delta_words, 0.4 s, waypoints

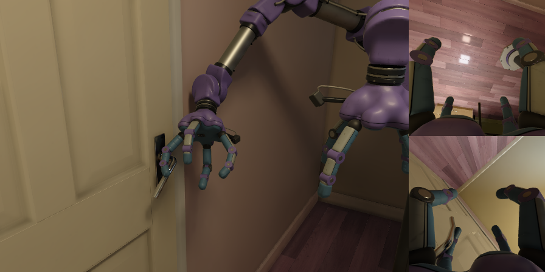R -23 393 854, -14 63 -77, -24 -77 -59, 121, tips 0 -70 179, 70 0 178, 0 71 179, -77 3 179. L 311 302 631, 0 100 0, -44 0 90, 195, tips 0 110 179, 110 0 179, 0 -110 179, -110 0 179. Camera 1404, 0 33 94, 100 0 0

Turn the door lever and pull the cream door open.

R right 23 down 3 near 11 tipnear 6 ccw 2 tipright 5t500501500i500500500m500500500r511470497 L left 1
